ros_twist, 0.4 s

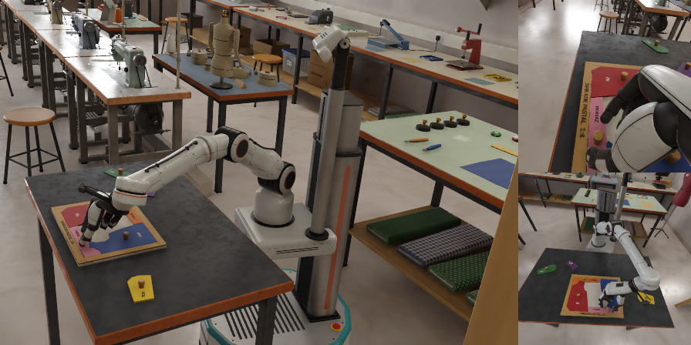R 755 257 845, 45 -9 -89, -9 -99 6, 26, tips 21 33 177, 22 100 178, 9 62 105, -14 57 94, -31 55 84. Base. Camera 754 1751 1711, -31 -86 -40, -95 30 8

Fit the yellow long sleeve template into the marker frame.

twist: {linear: {x: -0.022, y: 0.046, z: 0.061}, angular: {x: 0.00, y: 0.00, z: 0.11}}
gripper: {position: 0.026}
thumb: {thumb_x: 0.000, thumb_y: 0.000, thumb_z: 0.000}
index: {index_x: 0.000, index_y: 0.000, index_z: 0.000}
middle: {middle_x: 0.000, middle_y: 0.000, middle_z: 0.000}
ring: {ring_x: 0.000, ring_y: 0.000, ring_z: 0.000}
little: {little_x: 0.000, little_y: 0.000, little_z: 0.000}
cmd_vel: {linear: {x: 0.000, y: 0.000}, angular: {z: 0.000}}
